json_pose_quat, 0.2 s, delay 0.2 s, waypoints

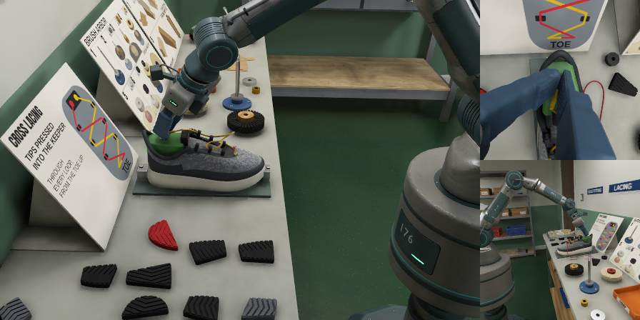R 690 -260 986, 39 -33 -86, -64 -77 0, 2. Base. Camera 849 650 1502, -29 -79 -54, -94 34 2
{"arm": {"position": [0.690, -0.260, 0.986], "rotation": [0.090, 0.907, -0.329, 0.247], "gripper": 0.002}, "base": [0.000, 0.000, 0.000]}

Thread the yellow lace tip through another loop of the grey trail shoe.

{"arm": {"position": [0.691, -0.264, 0.984], "rotation": [0.099, 0.899, -0.326, 0.274], "gripper": 0.000}}
